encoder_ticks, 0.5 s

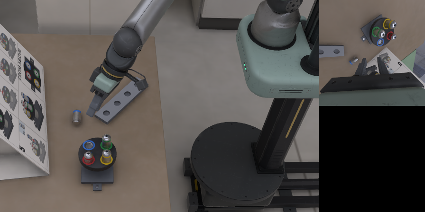R joints -16 43 22 88 -31 25 79, 625 354 144, 39 26 -89, 35 85 40, 32. Torso joints 582. Camera 614 1301 1273, -11 -64 -76, -99 7 9
1871,2542,2304,3053,1699,2335,2948,32,582

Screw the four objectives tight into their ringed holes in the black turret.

2126,2658,2569,3039,1571,2373,2303,32,582
